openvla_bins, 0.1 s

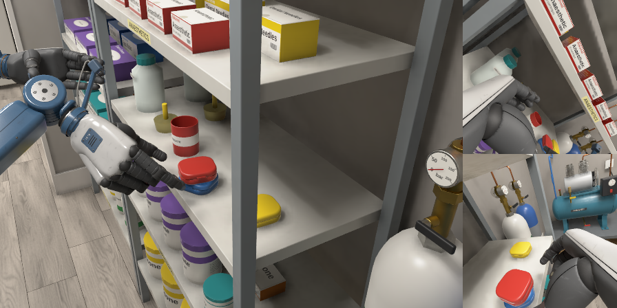R -134 31 912, 70 39 60, 41 46 -78, 68, tips 21 6 177, 22 127 178, 8 62 105, -14 57 93, -30 56 84. L -399 -206 1057, 67 34 -66, -74 25 -63, 136, tips 21 15 175, 30 -148 177, 6 -149 178, -18 -150 173, -40 -147 146. Camera 555, -1 -86 -51

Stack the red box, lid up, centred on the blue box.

116 128 122 128 129 127 128 128 128 128 128 128 128 128 128 128 128 128 128 128 128 128 128 128 128 128 128 128 255 128 128 128 128 128 128 128 128 128 128 128 128 128 128 128
